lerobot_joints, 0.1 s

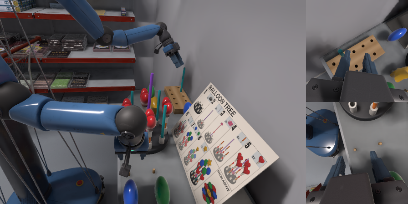R joints 1 18 78 22 -102 -103, 527 -139 140, -10 37 -92, 97 26 0, 58. L joints 38 31 69 35 -80 -60, 637 489 237, 59 -25 -77, -38 -92 0, 30. Torso joints 837. Base. Camera 644 -562 622, -12 84 -53, 98 17 6
{"right_j1.pos": 1.0, "right_j2.pos": 18.4, "right_j3.pos": 77.8, "right_j4.pos": 22.4, "right_j5.pos": -101.8, "right_j6.pos": -102.5, "right_grip.pos": 62, "left_j1.pos": 37.7, "left_j2.pos": 30.8, "left_j3.pos": 69.4, "left_j4.pos": 34.6, "left_j5.pos": -80.0, "left_j6.pos": -60.1, "left_grip.pos": 32, "t1.pos": 837.3, "forward.pos": 0.0, "left.pos": 0.0, "turn_left.pos": 0.0}

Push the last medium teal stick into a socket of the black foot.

{"right_j1.pos": 1.0, "right_j2.pos": 18.4, "right_j3.pos": 77.7, "right_j4.pos": 22.4, "right_j5.pos": -101.8, "right_j6.pos": -102.6, "right_grip.pos": 62, "left_j1.pos": 39.0, "left_j2.pos": 34.4, "left_j3.pos": 62.2, "left_j4.pos": 35.0, "left_j5.pos": -77.0, "left_j6.pos": -62.6, "left_grip.pos": 32, "t1.pos": 837.3, "forward.pos": -0.1, "left.pos": 0.0, "turn_left.pos": 0.0}
